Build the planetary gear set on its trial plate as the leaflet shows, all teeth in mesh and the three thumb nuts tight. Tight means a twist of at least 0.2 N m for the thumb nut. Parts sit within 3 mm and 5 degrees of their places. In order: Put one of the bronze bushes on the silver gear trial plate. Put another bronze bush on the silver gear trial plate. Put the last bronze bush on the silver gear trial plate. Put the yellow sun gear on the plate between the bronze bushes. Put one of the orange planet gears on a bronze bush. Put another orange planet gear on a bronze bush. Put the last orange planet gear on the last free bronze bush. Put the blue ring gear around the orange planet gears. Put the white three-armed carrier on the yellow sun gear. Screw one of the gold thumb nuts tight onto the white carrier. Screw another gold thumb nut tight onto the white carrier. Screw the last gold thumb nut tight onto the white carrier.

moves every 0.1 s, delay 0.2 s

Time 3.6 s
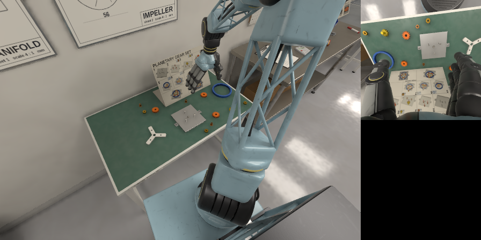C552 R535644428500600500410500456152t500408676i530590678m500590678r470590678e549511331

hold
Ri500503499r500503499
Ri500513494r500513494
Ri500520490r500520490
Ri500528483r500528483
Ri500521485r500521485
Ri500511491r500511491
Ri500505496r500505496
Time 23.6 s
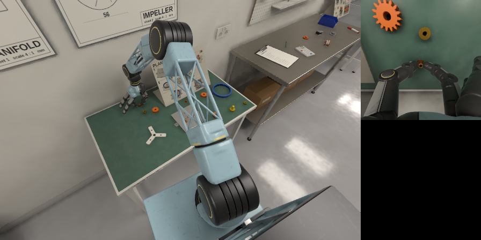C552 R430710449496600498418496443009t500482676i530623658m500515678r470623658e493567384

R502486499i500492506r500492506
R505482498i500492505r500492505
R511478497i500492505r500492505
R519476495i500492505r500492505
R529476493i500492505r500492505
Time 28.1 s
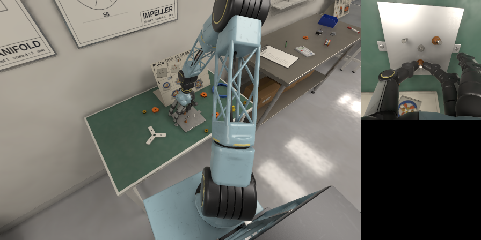C552 R509707429496600496418495443008t500483676i530596676m500514678r470596676e540541374

hold
Rt500506498i500499500m500492497r500499500
Rt500502499m500497499
Rt500499500i500501500m500501500r500501500
Ri500501500r500501500
Rt500499500
Rt500498500m500501500
Rt500496500m500503500
Rt500492500i500509495m500508499r500509495
Rt500490501i500517490m500507500r500517490
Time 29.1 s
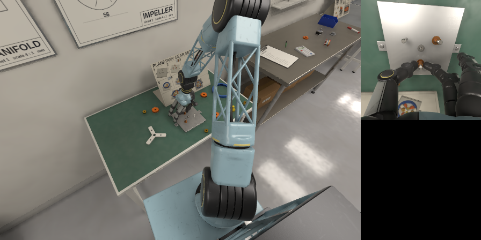C552 R509707429496600497418495443011t500481675i530596676m500516678r470596676e540541374

Rt500490501i500519489r500519489
R500500500t500492501i500518488r500518488
R500496500t500493501i500512491r500512491
R500490500i500507494r500507494
R500481501t500501500i500504496r500504496
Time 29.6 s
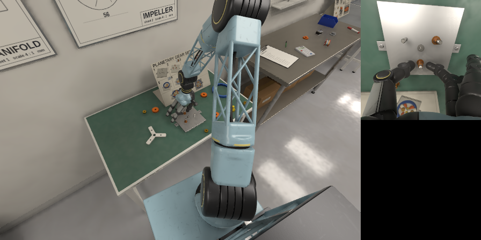C552 R509707429496600497418495443027t500473676i530616664m500523678r470616664e540541374

R501476505t500504500
R502476516t500505500i500502498r500502498e502493493
R503479529
R503486540
R505493546
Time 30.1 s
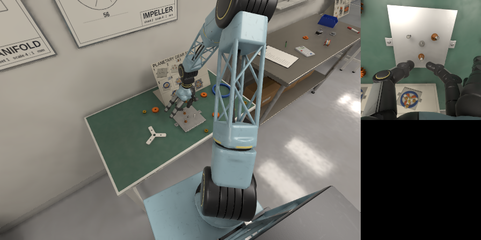C552 R509698432496600497418495443028t500472676i530624658m500523678r470624658e541537370

R505499544
R504504539501500500500
R503509529
R502513519
R501513509
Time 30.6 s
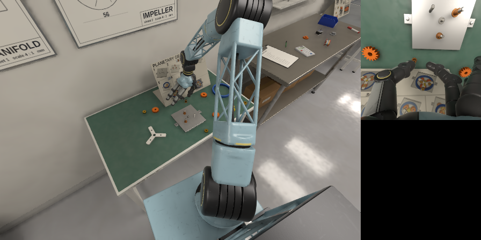C552 R511695454496600496418495443026t500474676i530624657m500523678r470624657e543545377

R500511502
hold
hold
R500500500
hold
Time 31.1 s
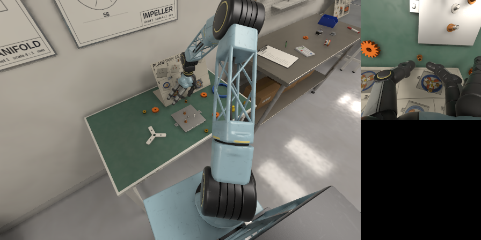C552 R512700459496600497418495443026t500474676i530624657m500523678r470624657e543551382

hold
R500503500
R500508500500500499500
R500513500
R500516500
R500516500501500500500
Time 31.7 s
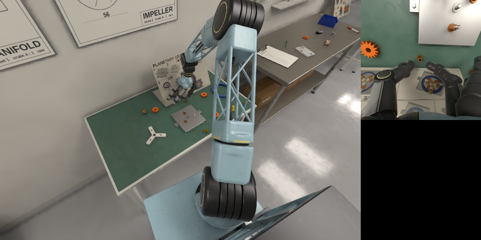C552 R512702459497600497418496443026t500474676i530624657m500523678r470624657e543552382

R500514500
R499510500
R500507500
R501504500
hold
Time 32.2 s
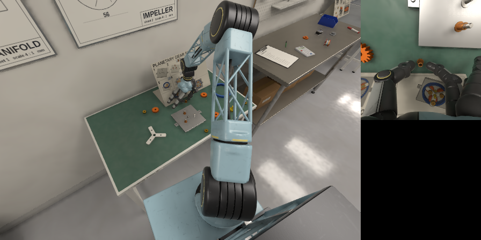C552 R512709459497600498418496443026t500474676i530624657m500523678r470624657e542556385

hold
Rt500502500m500498500
Rt500505500m500495500
Rt500505500
Rt500505500m500495500
Rt500505500m500495500
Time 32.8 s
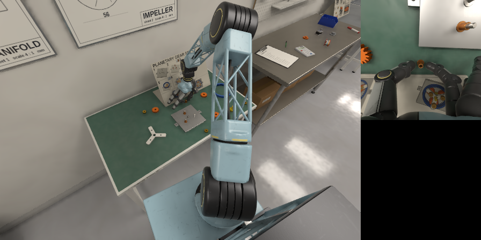C552 R512710459497600498418496443022t500476676i530624657m500521678r470624657e542557386

Rt500505500m500495500
Rt500505500m500495500
Rt500501500m500499500
Rt500503498i500498502m500495497r500498502
Rt500506497i500493506m500490495r500493506
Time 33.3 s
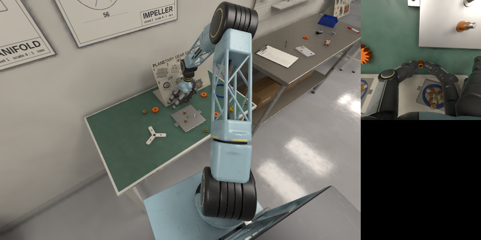C552 R512710459497600498418496443010t500482676i530624657m500515679r470624657e542557386

R500499500t500508497m500488495
R500496500i500492506r500492506
R500492499i500492506r500492506
R500487499i500492506r500492506
R500482497i500492505r500492505
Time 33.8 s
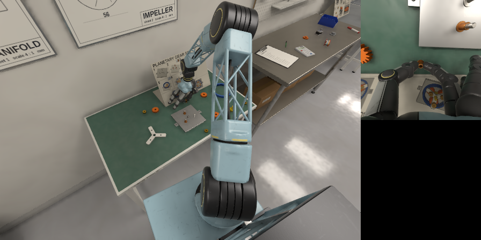C552 R512710459497600498418496443008t500483676i530617663m500514677r470617663e542556385

R502477493i500492505r500492505
R504473488i500492505r500492505
R507473479i500492505r500492505
R510474470499500501500i500492504r500492504
R514478462
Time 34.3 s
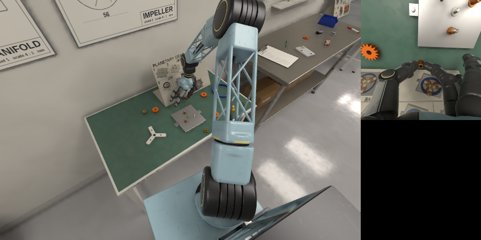C552 R513701457497600498418497443008t500483676i530606670m500514677r470606670e543549380

R516484456
R515491455i500497501r500497501
R514497458498500501500
R513503463
R512508469
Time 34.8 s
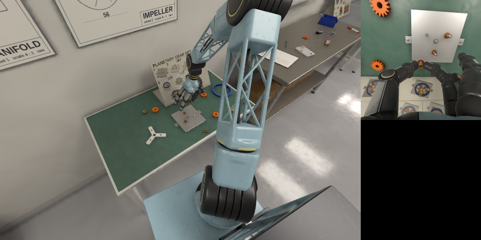C552 R520690436496600498418496443008t500483676i530597675m500514677r470597675e548533365

R507512479
R504514487
R502513494
R501509498
R500505500
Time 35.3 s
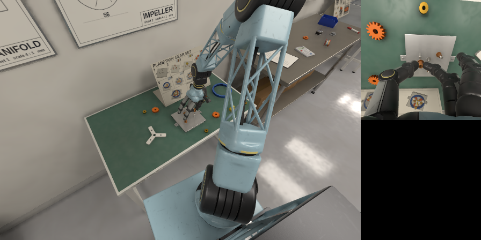C552 R525694422495600497418494443008t500483676i530595676m500514677r470595676e551530361

hold
hold
hold
R500502500
R500505500500500499500
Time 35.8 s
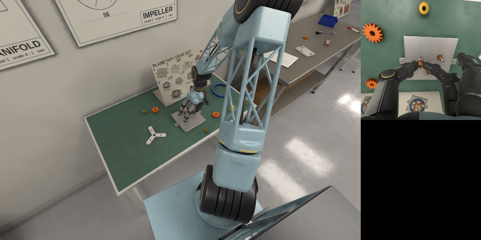C552 R525697422495600497418494443008t500483676i530595676m500514677r470595676e551532363

R500506500
R499505500
R500504500
R501503500
R500503500
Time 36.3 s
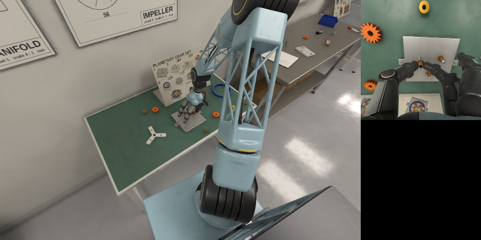C552 R525699422496600496418495443008t500483676i530595676m500514677r470595676e550533364

R500504500
R500506500
R500508500
R500510500
R500511500
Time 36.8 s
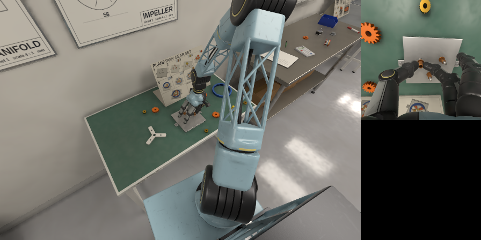C552 R525702422496600496418495443008t500483676i530595676m500514677r470595676e550534366

R499510500
R499509500
R500507500
R500505500
hold
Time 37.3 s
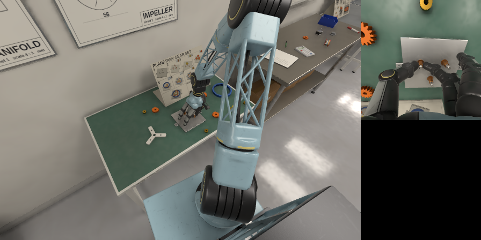C552 R525707422496600496418495444008t500483676i530595676m500514677r470595676e549537369

hold
R500502500t500503499m500495498
Rt500501500m500499500
Rt500499500m500501500
hold
Rt500498500m500500499
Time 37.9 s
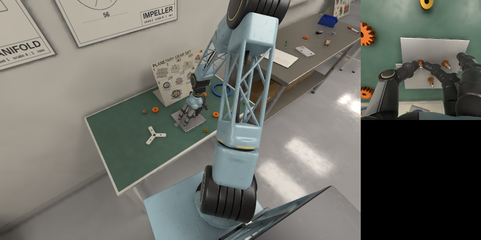C552 R525707422496600497418495443009t500483675i530595676m500515678r470595676e549538370

Rt500497500m500501499
Rt500493501i500502499m500505500r500502499
Rt500488501i500515492m500509500r500515492
Rt500486501i500517491r500517491
R500501500t500486501i500516490r500516490
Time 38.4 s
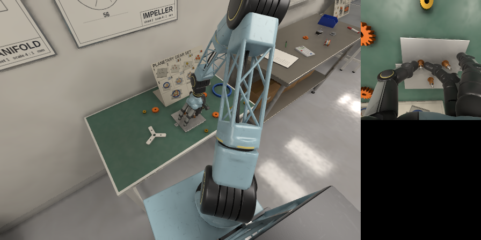C552 R525708422496600497418495443013t500482675i530595676m500518677r470595676e549538370

Rt500488501i500515489r500515489
Ri500513490m500501501r500513490
R501499500t500494502
R501494500
R501487500t500498502r500502498
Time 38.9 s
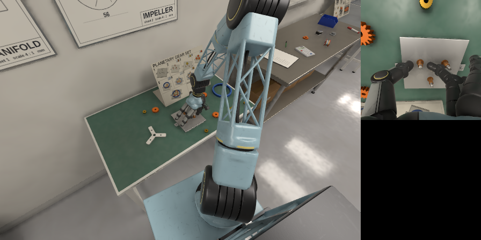C552 R525707422496600497418495443033t500469675i530620661m500526678r470620661e549538370

R501480500t500505500i500501499
R506475501t500507499
R515473504500499500500
R528475507
R538479510500499500500e520492486
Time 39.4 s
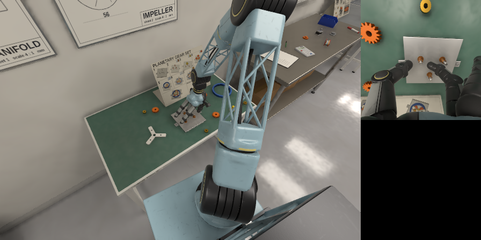C552 R526700422496600497418495443034t500468677i530624657m500526678r470624657e550533365

R544483512e522496489
R548487513500499500500e525500492
R551491513500498500500e527503494
R552494513e527506496
R551496513500499500500e526508498
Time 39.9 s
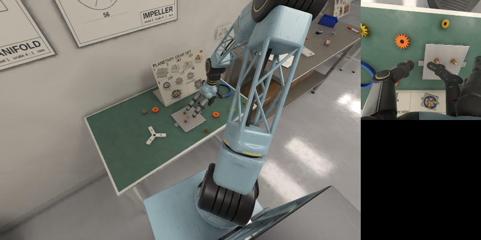C552 R546689427496600497419495442031t500472676i530624657m500526678r470625657e561530358

R551498513500499500500
R550501514500499500500
R548503513500499500500
R543505511501499500500
R538507510501499499500
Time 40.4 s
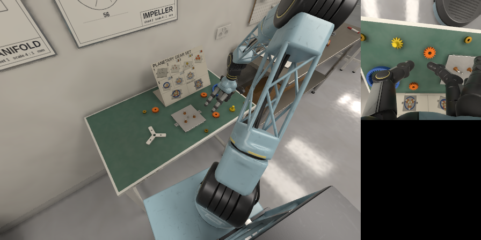C552 R573687434496600496421494440031t500472676i530624657m500526678r470625657e576534356

R530510508
R520513506
R511514502
R505511501
R501507500
